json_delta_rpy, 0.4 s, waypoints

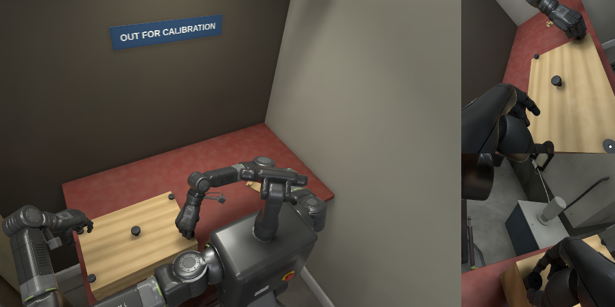R 259 119 963, 0 0 -100, -64 77 0, 11, tips 13 28 124, 17 63 126, 7 44 69, -10 41 62, -21 41 56. L 336 479 1102, 0 0 -100, -41 91 0, 28, tips 15 -17 124, 15 -77 126, 7 -43 74, -10 -40 66, -22 -39 60. Base. Camera -318 369 2026, 59 -41 -69, -49 -87 9

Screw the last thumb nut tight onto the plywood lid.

{"right": {"position": {"x": 0.0, "y": -0.4, "z": 0.0}, "rotation": {"roll": 0.0, "pitch": 0.0, "yaw": -0.1}, "grip": 0.19, "thumb": {"thumb_x": 3.9, "thumb_y": -4.9, "thumb_z": 0.0}, "index": {"index_x": -1.9, "index_y": 5.5, "index_z": 0.0}, "middle": {"middle_x": 0.0, "middle_y": -0.1, "middle_z": 0.0}, "ring": {"ring_x": -0.1, "ring_y": 0.0, "ring_z": -0.4}, "little": {"little_x": 0.0, "little_y": 0.1, "little_z": -0.4}}, "left": {"position": {"x": 0.1, "y": 0.0, "z": 0.0}, "thumb": {"thumb_x": 0.2, "thumb_y": -0.3, "thumb_z": 0.2}, "index": {"index_x": 0.0, "index_y": 0.1, "index_z": 0.0}, "middle": {"middle_x": 0.0, "middle_y": 0.1, "middle_z": -0.3}, "ring": {"ring_x": 0.0, "ring_y": -0.1, "ring_z": 0.1}, "little": {"little_x": 0.2, "little_y": 0.0, "little_z": 0.0}}, "base": {"forward": -0.1, "left": 0.1, "turn_left": 0.0}}
